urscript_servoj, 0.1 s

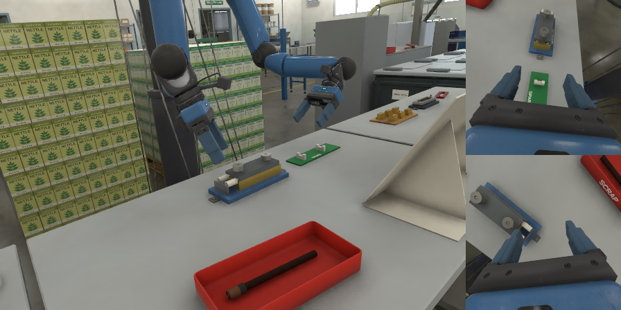R joints 56 -10 119 23 -101 107, 326 -426 146, 38 12 -92, 39 -92 5, 80. L joints -14 17 70 53 -98 81, 445 -60 128, -36 -73 -58, -90 44 0, 80. Torso joints 841. Base. Camera 667 -1016 390, -43 83 -35, 90 43 -8
servoj([0.9755, -0.1736, 2.0802, 0.3984, -1.7643, 1.8593]) # right
rq_move(38) # right
servoj([-0.2498, 0.3020, 1.2269, 0.9305, -1.7136, 1.4194]) # left
rq_move(39) # left
set_torso([0.841])
set_base([0.000, 0.000, 0.0000])

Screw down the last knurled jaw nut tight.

servoj([1.2497, -0.1550, 2.0202, 0.6112, -1.8004, 1.6863]) # right
servoj([-0.2499, 0.3017, 1.2278, 0.9301, -1.7140, 1.4197]) # left
